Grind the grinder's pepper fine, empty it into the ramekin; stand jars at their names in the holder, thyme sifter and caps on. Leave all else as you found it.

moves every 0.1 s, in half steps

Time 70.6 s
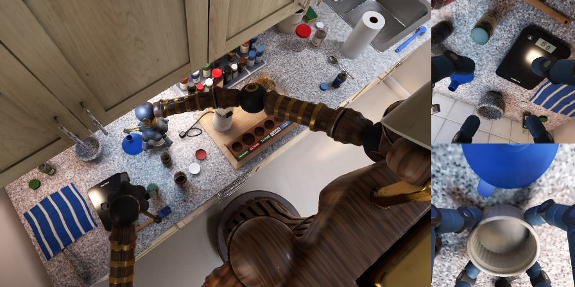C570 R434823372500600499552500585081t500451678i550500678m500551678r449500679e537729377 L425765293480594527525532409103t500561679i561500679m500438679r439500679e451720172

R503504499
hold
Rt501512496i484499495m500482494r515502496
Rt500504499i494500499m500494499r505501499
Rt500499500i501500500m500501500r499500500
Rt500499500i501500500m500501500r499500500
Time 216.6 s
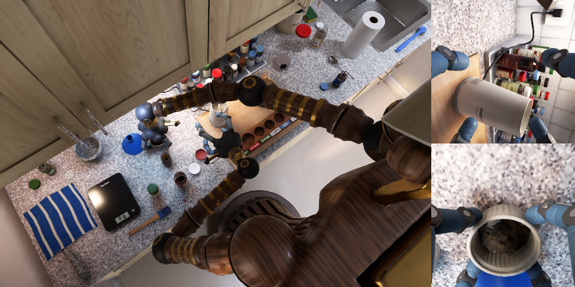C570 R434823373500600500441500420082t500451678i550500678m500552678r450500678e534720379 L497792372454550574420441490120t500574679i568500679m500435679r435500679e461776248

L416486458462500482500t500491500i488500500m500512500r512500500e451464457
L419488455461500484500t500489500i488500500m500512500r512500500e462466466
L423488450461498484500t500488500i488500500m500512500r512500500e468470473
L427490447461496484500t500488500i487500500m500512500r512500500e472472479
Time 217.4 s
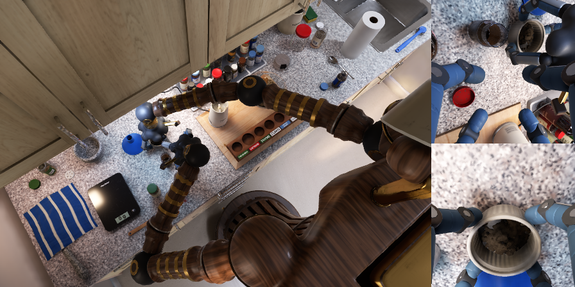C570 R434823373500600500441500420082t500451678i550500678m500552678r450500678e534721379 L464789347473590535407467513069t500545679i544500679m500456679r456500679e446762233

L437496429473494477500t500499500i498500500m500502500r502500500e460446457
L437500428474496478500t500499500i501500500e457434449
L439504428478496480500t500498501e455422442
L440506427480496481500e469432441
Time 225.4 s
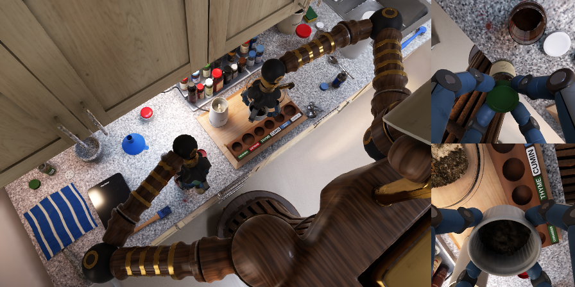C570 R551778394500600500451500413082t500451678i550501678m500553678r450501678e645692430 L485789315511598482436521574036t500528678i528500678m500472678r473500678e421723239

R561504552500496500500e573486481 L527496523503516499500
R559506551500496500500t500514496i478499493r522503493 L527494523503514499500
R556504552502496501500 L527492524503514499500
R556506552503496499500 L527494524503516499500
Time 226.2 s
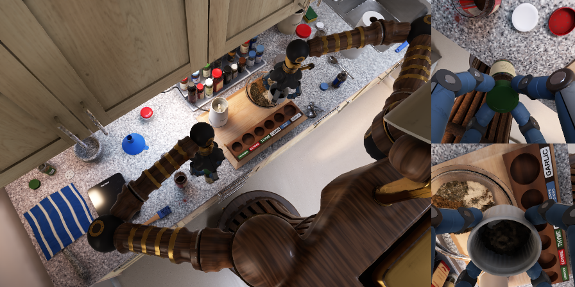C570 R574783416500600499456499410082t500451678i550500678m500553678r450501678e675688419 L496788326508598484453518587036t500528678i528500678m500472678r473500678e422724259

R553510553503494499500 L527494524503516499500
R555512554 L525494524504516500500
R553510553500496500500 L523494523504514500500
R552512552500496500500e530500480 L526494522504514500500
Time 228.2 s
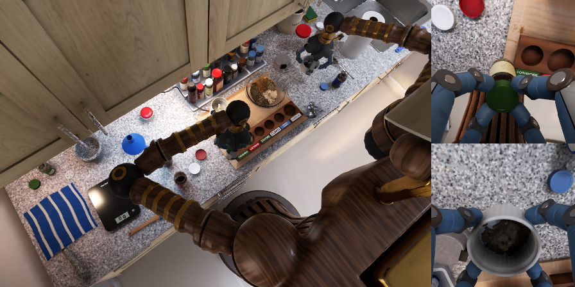C570 R624803470500600500468500405082t500451678i550500678m500553678r450501678e696694404 L520783350502600493497507600036t500528678i528500678m500472678r473500678e432721297

R499496497 L500498496
hold
hold
L500498496
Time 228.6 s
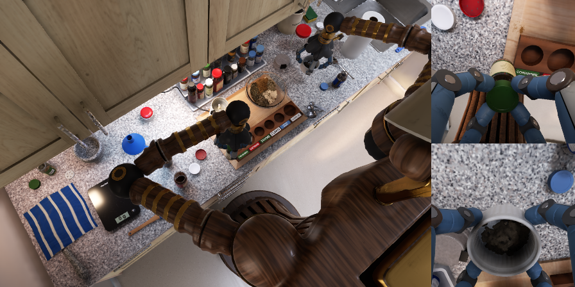C570 R624803470500600500468500405082t500451678i550500678m500553678r450501678e696694404 L520783350502600493497507600036t500528678i528500678m500472678r473500678e432721297

hold
hold
hold
hold
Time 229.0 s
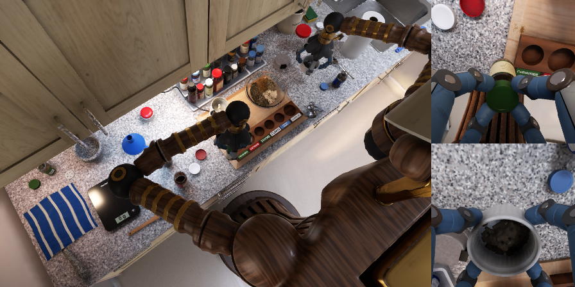C570 R623803470500600500468500405082t500451678i550500678m500553678r450501678e696694404 L520782349502600493497507600036t500528678i528500678m500472678r473500678e432721297

hold
R518512519 L510496507502506501500
R537528542500498500500 L522494516504510502500
R543538553500496500500 L527496523504512500500
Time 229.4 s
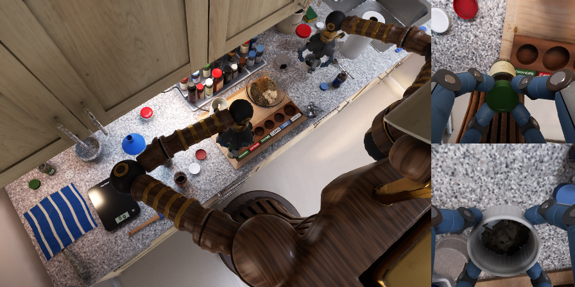C570 R628808476500600500469500405082t500451678i550500678m500553678r450501678e695697405 L523782352501600494502506600036t500528678i528500678m500472678r473500678e434720300

R539540551e477530514 L529496523504512500500
R535540545502498501500e477528514 L526494520506512501500
R529538539 L523494516506510501500
R521534528 L522496514506510501500t501480489i471499483m502526486
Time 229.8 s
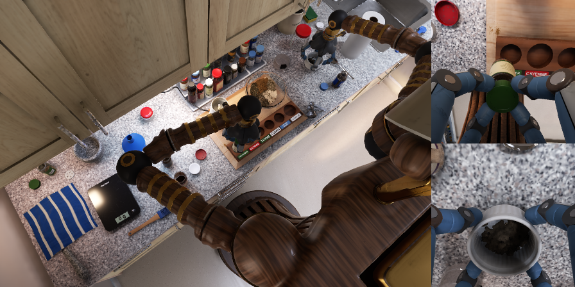C570 R635816485500600499471499404082t500451678i550500678m500553678r450501678e691703407 L528781357501600497509502600036t500528678i528500678m500472678r473500678e437719307

R514530519503498499500 L521496513504510500500
R508524508 L515496511504506502500
R502516501 L508498506502504501500
R499508497
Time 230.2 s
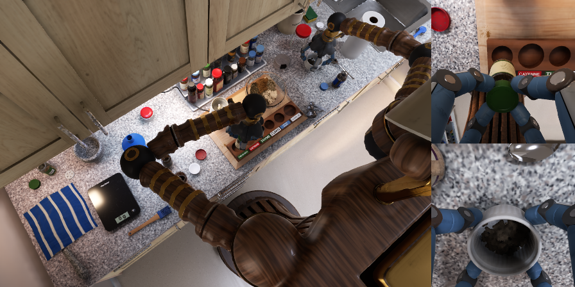C570 R637823488500600500472500404082t500451678i550500678m500553678r450501678e689708408 L532781360500600500515500599036t500527678i528500678m500472678r473500678e440718311

R500502496
hold
R500496496t500511497i484500495m500482495r517503495
R499496497t500504499i494500499m500494499r506501499
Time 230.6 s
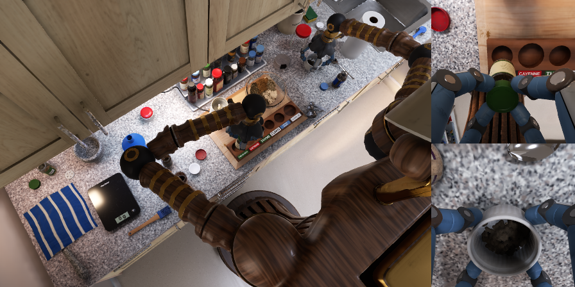C570 R637823488500600500472500404082t500451679i551500678m500553678r450501679e689709408 L532781360500600500515500599036t500527678i528500678m500472678r473500678e440718311

Rt500499500i501500500m500501500r499500500
Rt500499500i501500500r499500500
Rt500498500i501500500m500501500r498500500
Rt500498500i501500500m500502500r498500500
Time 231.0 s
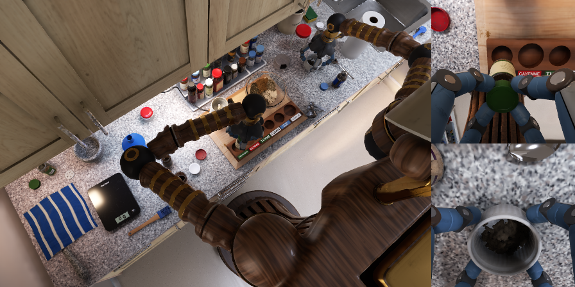C570 R637823488500600500472500404087t500448679i553500679m500555679r448501679e689709408 L532781360500600500515500599036t500527678i528500678m500472678r473500678e440718311

Rt500494500i505500500m500505500r494500500
Rt500491500i509500500m500509500r491500500
Rt500492500m500506500
Rm500502500
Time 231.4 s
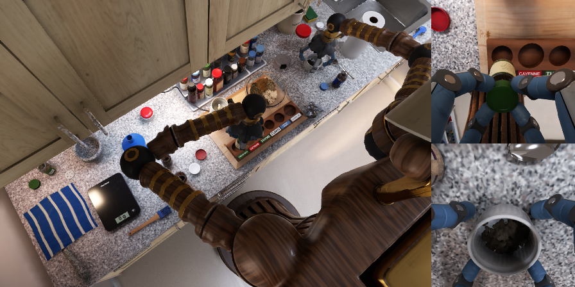C570 R637823488500600500472500404102t500440679i560500679m500562679r440501679e689709408 L532781360500600500515500599036t500527678i528500678m500472678r473500678e440718311

hold
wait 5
R498498495 Lt501480489r525503486
R496498494
hold
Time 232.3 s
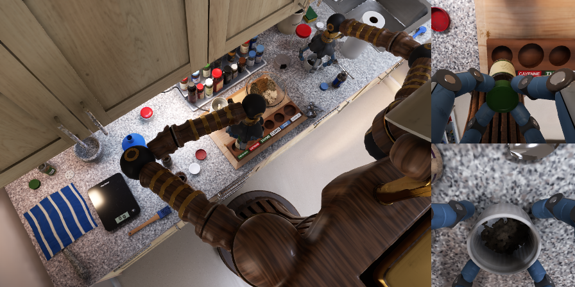C570 R637823488500600500472500404103t500439679i562500679m500562679r439501679e689709408 L532781360500600500515500599036t500527678i528500678m500472678r473500678e440718311

Lt501480490
Lt501480490
Lt501480490
R499488497 L497502497t501480489
R499476497 L496508498502500501500
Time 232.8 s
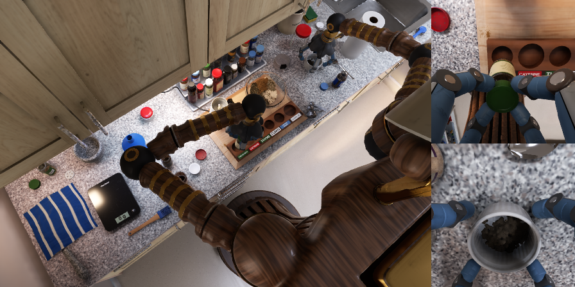C570 R637822488500600500472500404103t500439679i562500679m500562679r439501679e689708408 L532782360500600500515500599036t500527678i528500678m500472678r473500678e440719311

R501458498e499476506 L495516502t501480489
R500444496e505466504 L491524505504500502500t501480490
R498440488500502500500e508466501 L491528505t501480490i470499483
R500444480500504500500t500502500i498500500m500498500r502499500 L495528502t501480489
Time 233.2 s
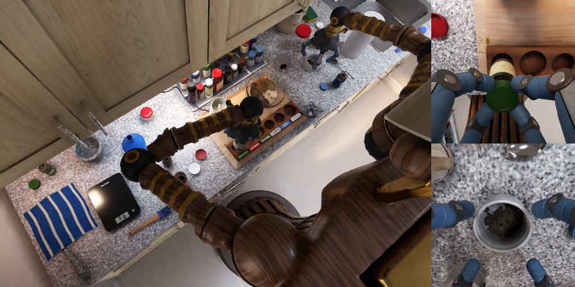C570 R637813487500600501471501404103t500439679i562500679m500562679r439501679e692701407 L530786362499600501515499599036t500527678i528500678m500472678r473500678e440720310

R502464460499514497500t500507500i493500500m500493500r507499500 L496524498502500501500t501480489
R501490435500526496500t500512500i488500500m500488500r512500500 L499520497t501480489
R500506419501534494500t500512500i488500500m500488500r512500500e523494482 L499516497t501480489
R502512414499538493500t500512500i488500500m500488500r512500500e520494483 L499516497t501480489m501526486
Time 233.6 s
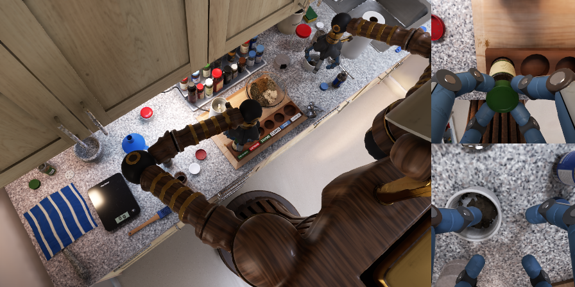C570 R637809475503600501455502411082t500450679i551500679m500551679r449500679e698697402 L530791362499600502515498599036t500527678i528500678m500472678r473500678e440723309

R509514413498528495500t500503500i496500500m500497500r503500500e525500476 L499518497t501480489
R519518415499512497500t500505499i492500498m500492498r508500498e535504465 L499518497t501480489i470498482
R536522426501498503500t500503500i497500500m500497500r504500500e541510454 L500516496t501480489
R549526441499488506500t500504500i496500500m500496500r505500500e543510449 L502516496t501480489
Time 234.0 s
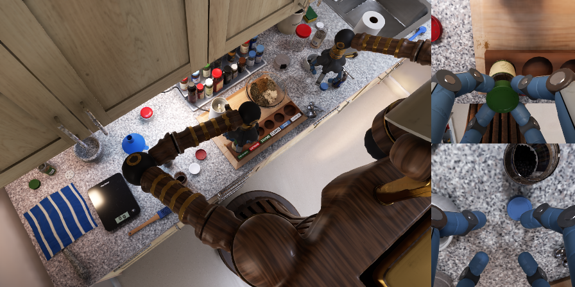C570 R643814457505600501446503416066t500458679i543500678m500543678r458500678e707696394 L530796362499600502515498599036t500527678i528500678m499472678r473500678e440725308

R548524459499486508500t500501500i499500500m500499500r501500500 L502512496t501480489
R536518476497488507500t500507498i490500497m500490497r510500497 L501508498t501480489i471499483
R517508490498494506500t500500501i501500500m500501500r501500500 Lt501480489m503526486
R506500496499498502500t500505498i494500498m500494498r507500498 Lt501480489
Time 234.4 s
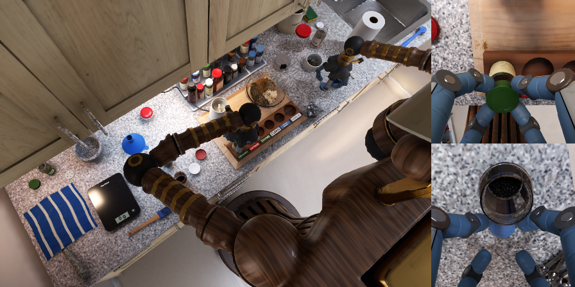C570 R649818452500600500452500412058t500461678i539500677m500539677r463500677e713698385 L530798362499600502515498599036t500527678i528500678m499472678r473500678e441726307

Rt500497501i503500502m500503502r496500502 Lt501480489
Lt501480489
R499498497 Lt501480489
Lt501480489
Rr499500500 Lt501490495i484500492m501514494r513501494
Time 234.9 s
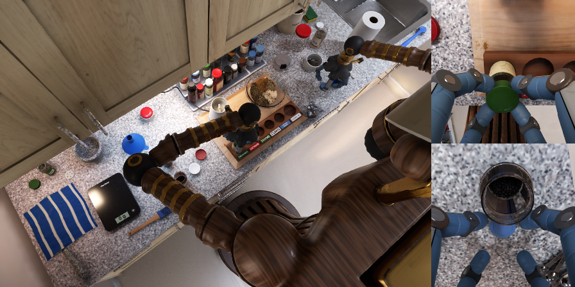C570 R649818453500600500452500412061t500459679i540500679m500540679r460500679e713698385 L530798362499600502515498599036t500527678i528500678m500472678r473500678e441726307

Lt500501500i499500500m500501500r501500500
Li501500500m500499500r499500500
Lt500501500i501500500m500499500r499500500
Lt500501499i501500499m500498499r499500499
Lt500502499i502500499m500498499r498500499
Lt500507500i508500500m501493500r492500500
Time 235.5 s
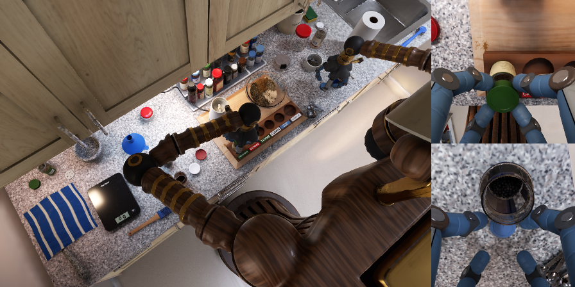C570 R649818453500600500452500412062t500459679i541500679m500541679r459500679e713698385 L530798362499600502515498599043t500531678i531500678m499469678r470500678e441726307

hold
Li505500501
Lr498500500
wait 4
L500498496
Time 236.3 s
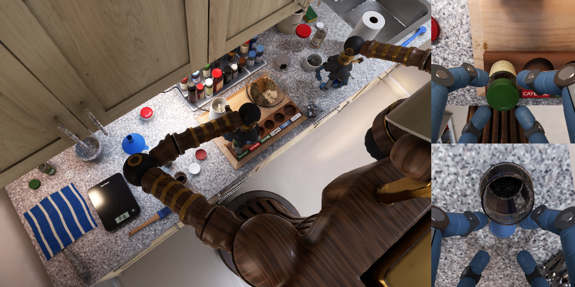C570 R649818453500600500452500412062t500459679i541500679m500541679r459500679e713698385 L530798362499600502515498599055t500537679i538500679m500462679r463500679e441726307

L500494496
L499484497
L499472497
L501466498
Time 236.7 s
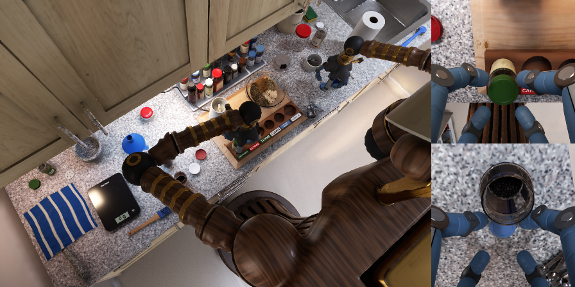C570 R649818453500600500452500412062t500459679i541500679m500541679r459500679e713698385 L530794362499600502515498599055t500537679i538500679m500462679r463500679e440724308

L500470496
L500480496
hold
hold
L499500497
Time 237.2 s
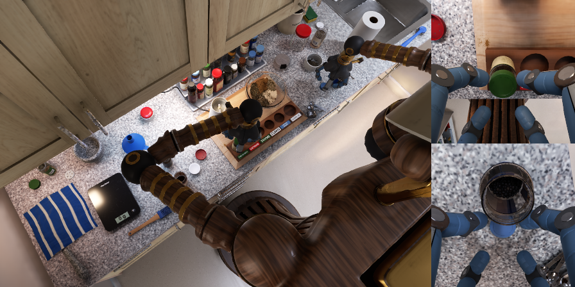C570 R649818453500600500452500412062t500459679i541500679m500541679r459500679e713698385 L530790362499600502515498599055t500537679i538500679m500462679r463500679e440722309

hold
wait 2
R500504496 L499494497
R500512496 L499488497
R499524497 L499482497
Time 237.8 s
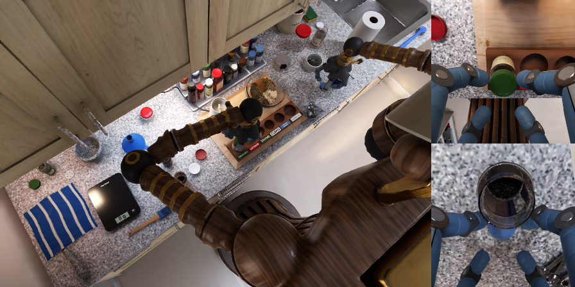C570 R649820452500600500452500412062t500459679i541500679m500541679r459500679e713699385 L530789362499600502515498599055t500537679i538500679m500462679r463500679e440722309

R501530498 L500480496
R501532498 L502482496
R499528497 L501486498
R499518497 L499492497
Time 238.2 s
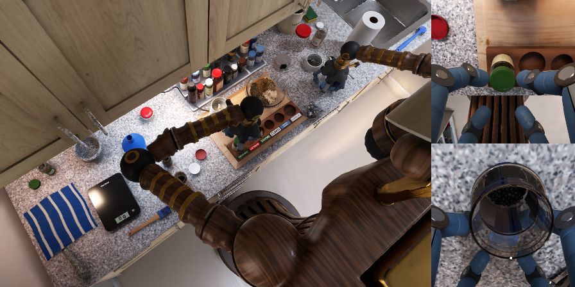C570 R649827453500600499452500412062t500459679i541500679m500541679r459500679e711704386 L530785362499600502515498599055t500537679i538500679m500462679r463500679e440720310

R499508497
R500502496 L500498496
L500498496
hold
R501498498t500503500i497500500m500497500r503500500
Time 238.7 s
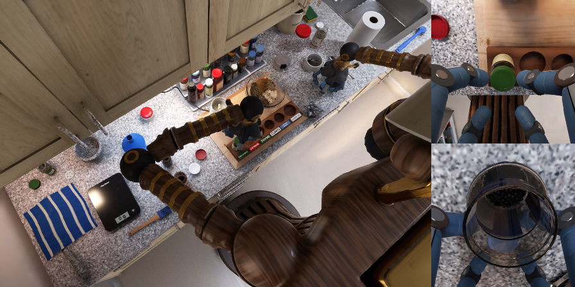C570 R649828452500600500452500412062t500459679i541500679m500541679r459500679e711705386 L530785362499600502515498599055t500537679i538500679m500462679r463500679e440720310

Rt500505500i495500500m500495500r505500500
Rt500505500i495500500r505500500
Rt500505500i495500500m500495500r505500500
Rt500505500i495500500m500495500r505500500
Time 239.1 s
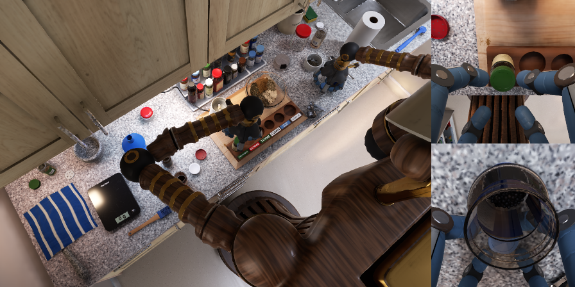C570 R649828453500600500452500412051t500465679i535500679m500536679r464500679e711705386 L530785362499600502515498599055t500537679i538500679m500462679r463500679e440720310

Rt500505500i495500500m500495500r505500500
Rt500505500i495500500m500495500r506500500
Rt500505500i495500500m500495500r506500500
Rt500505500i495500500m500495500r506500500
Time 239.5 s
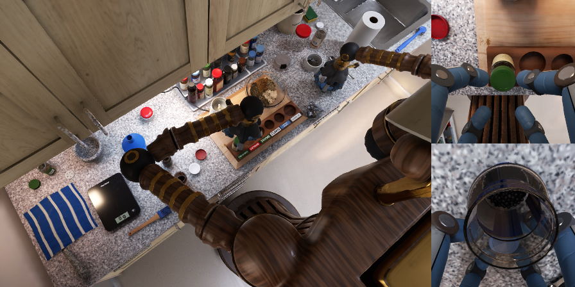C570 R649828453500600500452500412040t500471679i530500679m500530679r470500679e711705386 L530785362499600502515498599055t500537679i538500679m500462679r463500679e440720310

Rt500501499i498500499m500498499r502500499
Rt500506497i490500495m500490495r509500495
Rt500511494i483500491m500483491r517500491
Rt500514493i479500489m500479489r521500489
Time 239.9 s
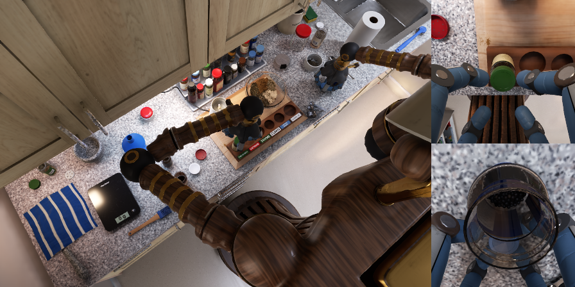C570 R649828453500600500452500412037t500472679i528500679m500529678r472500679e711705386 L530785362499600502515498599055t500537679i538500679m500462679r463500679e440720310

Ri480500490
hold
hold
R499494497 L495496496501492498500t500506500i505500500m500495500r494500500
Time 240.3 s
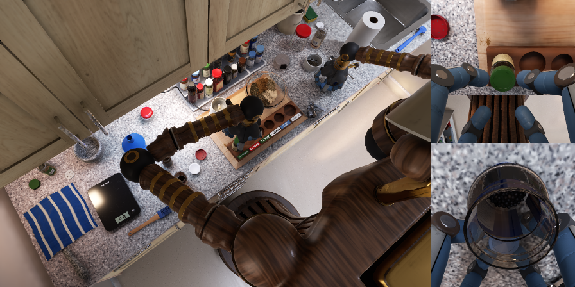C570 R649828453500600500452500412036t500472678i528500678m501528678r473500678e711705386 L530785362499600502515498599055t500537679i538500679m500462679r463500679e440720310

R499492497 L492492494503484493500t500510500i509500500m500490500r490500500
R499486497 L487488490507472488500
R500482496 L479484487510458482500e470528433
R500478496i481501490m499481491r519499490 L474480485511446474500m500498500
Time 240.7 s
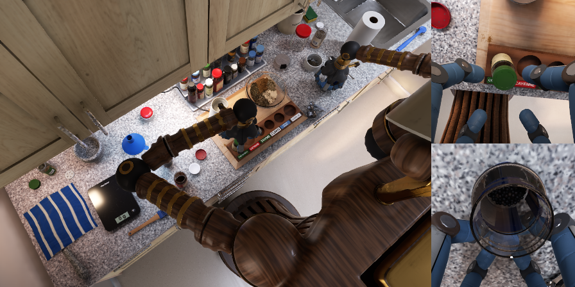C570 R649826453500600500452500412036t500472678i528500678m501528678r473500678e712704386 L527783361506600507493493600074t500547679i546500679m500453679r453500679e435724300

R499476497 L470478483511440470500
R499476497 L470478483507440468500
R501476498e500482504 L470478485503440467500
R499474497 L472478484502440464500
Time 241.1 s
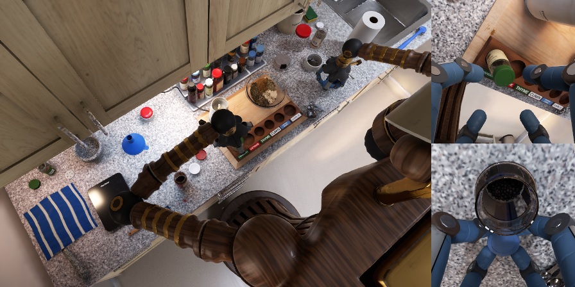C570 R649821452500600500452500412036t500472678i528500678m500528678r473500678e713701386 L521778358524595520448495586075t500547679i547500679m500453679r453500679e431737275

R497472497500498500500 L470478483499442461500
R497468492499496502500 L470478483498444460500
R494464489497494503500 L470478485494446458500
R492460488497494503500 L472478484490448457500
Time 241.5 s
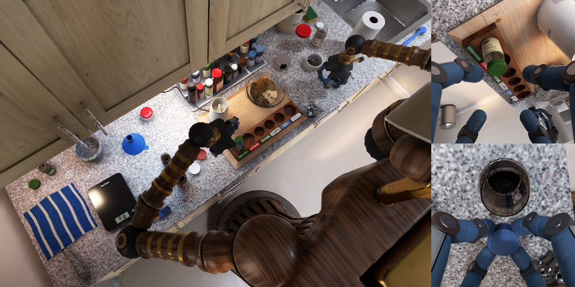C570 R648814451499600499454499411036t500472678i528500678m500528678r473500678e714696385 L516773356541586532419518556075t500547679i547500679m500453679r453500679e436752251

R494458489496494505500 L470480485489448454500
R498458488495492507500 L470480485487450453500
R501456492495492507500 L472478484485454452500
R506458496492492508500e503480497 L472478484482456451500
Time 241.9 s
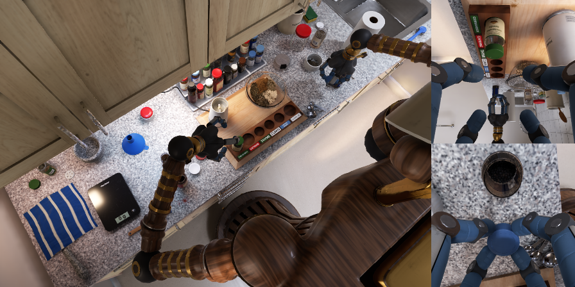C570 R648805450495600496459494409036t500472678i528500678m500528678r473500678e716692382 L510768353555572543417552520075t500547679i547500679m500453679r453500679e448764233

R511460500491492507500e503482497 L470480485481458448500
R516462504490492509500e500488500 L470480485480462446500
R519466506490492509500 L471480486476464444500e550530465
R526470511490492509500 L471480486473468445500
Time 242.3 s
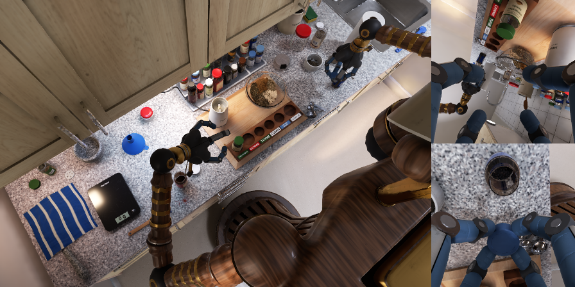C570 R651797451490599488466485407036t500472678i528500678m500528678r473500678e717689381 L504763351566555551444581486075t500547679i547500679m500453679r453500679e461772222

R528474510490492509500 L472482484473470445500
R531476513494494508500e500500500 L472480484472474443500
R534484512496494509500i481501491r520498490e502502496 L472480484471476440500
R537488511499494513500e507510488 L470480485471480440500e531516489
